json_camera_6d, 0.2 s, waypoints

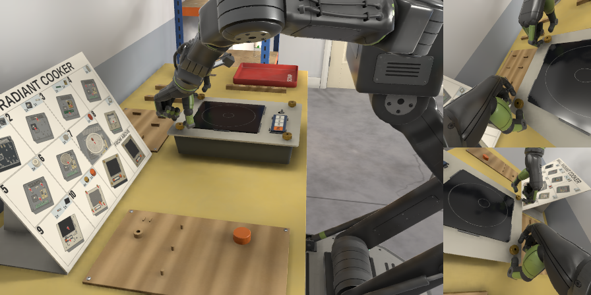R -65 -155 1197, 0 88 48, -49 42 -77, 20, tips 17 22 106, 17 72 108, 6 44 74, -10 40 66, -21 39 59. L -105 -56 1011, 1 88 47, 65 35 -67, 20, tips 17 -23 107, 17 -72 107, 7 -43 74, -10 -40 66, -22 -39 59. Base. Camera 506, 0 -88 -47
{"right": {"position": [-0.065, -0.155, 1.197], "rotation": [0.872, 0.231, -0.430, -0.489, 0.419, -0.766], "gripper": 0.020, "thumb": [0.017, 0.022, 0.106], "index": [0.017, 0.072, 0.108], "middle": [0.006, 0.044, 0.074], "ring": [-0.010, 0.040, 0.066], "little": [-0.021, 0.039, 0.059]}, "left": {"position": [-0.105, -0.056, 1.011], "rotation": [0.756, -0.312, 0.576, 0.655, 0.348, -0.671], "gripper": 0.020, "thumb": [0.017, -0.023, 0.107], "index": [0.017, -0.072, 0.107], "middle": [0.007, -0.043, 0.074], "ring": [-0.010, -0.040, 0.066], "little": [-0.022, -0.039, 0.059]}, "base": [0.000, 0.000, 0.000]}

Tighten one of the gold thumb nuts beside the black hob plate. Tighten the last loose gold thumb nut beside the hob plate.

{"right": {"position": [-0.065, -0.154, 1.196], "rotation": [0.982, 0.087, -0.165, -0.186, 0.470, -0.863], "gripper": 0.021, "thumb": [0.016, 0.022, 0.107], "index": [0.017, 0.073, 0.108], "middle": [0.006, 0.044, 0.074], "ring": [-0.010, 0.040, 0.065], "little": [-0.021, 0.039, 0.059]}, "left": {"position": [-0.105, -0.055, 1.011], "rotation": [0.516, -0.407, 0.753, 0.856, 0.234, -0.461], "gripper": 0.020, "thumb": [0.017, -0.023, 0.107], "index": [0.017, -0.072, 0.107], "middle": [0.007, -0.043, 0.074], "ring": [-0.010, -0.040, 0.066], "little": [-0.021, -0.039, 0.060]}, "base": [0.000, 0.000, 0.000]}
